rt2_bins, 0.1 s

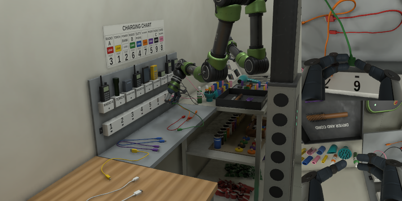R 339 -490 218, 23 1 -97, 0 100 1, 21, tips 0 -19 129, 12 19 131, -12 19 131. L 510 -59 108, 24 -14 -96, 21 97 -9, 10, tips 0 14 129, 12 -14 130, -12 -12 130. Base. Camera -281 1555 646, 48 -83 -27, -87 -49 -6

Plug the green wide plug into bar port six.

0 128 128 128 128 128 128 213 128 128 128 128 128 128 128 128 128 134 128 125 127 127 131 255 128 128 128 128 128 128 128 128 128 128 128 128
